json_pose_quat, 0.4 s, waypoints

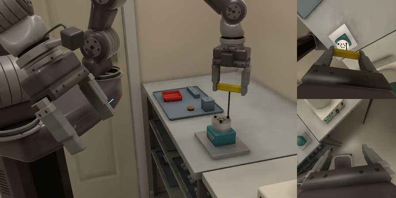R 322 -245 280, 47 11 -87, 8 -99 -8, 94. L 465 240 185, -1 -1 -100, 99 -14 -1, 75. Base. Camera 601 -594 503, -41 83 -38, 91 41 -7
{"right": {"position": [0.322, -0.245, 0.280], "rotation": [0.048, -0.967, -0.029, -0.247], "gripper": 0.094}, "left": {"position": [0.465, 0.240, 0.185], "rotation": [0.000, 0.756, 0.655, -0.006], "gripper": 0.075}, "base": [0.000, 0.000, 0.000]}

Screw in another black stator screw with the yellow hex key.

{"left": {"position": [0.468, 0.238, 0.183], "rotation": [-0.001, 0.969, 0.248, -0.005], "gripper": 0.065}}
